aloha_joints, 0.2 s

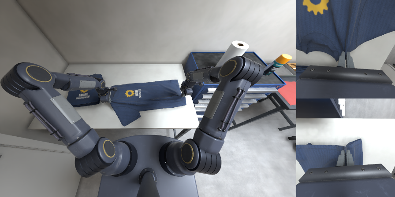R joints 9 46 -5 89 -24 42 -91, 521 -297 894, 2 0 -100, -99 -10 -2, 5. L joints 25 40 11 102 -43 40 -67, 462 316 893, 2 0 -100, -99 -10 -2, 4. Torso joints 588. Base. Head 0 57. Camera 44 0 1588, 54 0 -84, 0 -100 0
[0.428, 0.696, 0.197, 1.773, -0.750, 0.700, -1.171, 0.03, 0.150, 0.808, -0.090, 1.549, -0.413, 0.734, -1.581, 0.05, 0.588, 0.000, 0.000, 0.000, 0.000, 0.999]

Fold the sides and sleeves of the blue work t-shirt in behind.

[0.434, 0.616, 0.230, 1.788, -0.714, 0.754, -1.209, 0.01, 0.112, 0.722, -0.110, 1.592, -0.386, 0.766, -1.584, 0.04, 0.587, 0.000, 0.000, 0.000, 0.000, 0.999]
